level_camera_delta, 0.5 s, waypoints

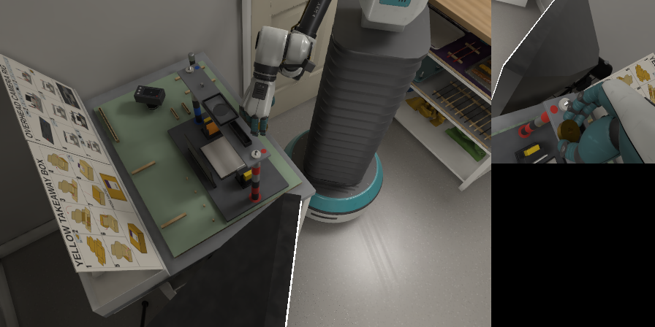R 39 809 620, 0 100 -1, -32 0 -95, 24, tips 15 26 124, 24 64 125, 6 65 125, -10 43 56, -22 42 51. Base. Camera 1948, -1 85 53, 100 1 0

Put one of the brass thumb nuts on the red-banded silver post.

R501501497500500500485t501514496i498490497m500495498r500500500l500500500 B501500500
